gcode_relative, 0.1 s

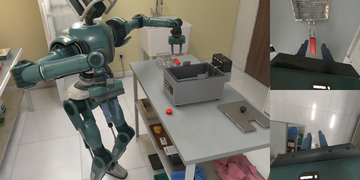R 491 -443 289, 29 -16 -94, -39 -92 4, 24. L 315 549 155, 3 3 -100, 86 51 4, 45. Base. Camera 920 -959 779, -47 73 -50, 85 52 -3

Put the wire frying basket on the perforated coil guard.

T2 G91 G1 X-12.8 Y10.3 Z-3.2 A-0.2 B0.4 C3.6 S44.8
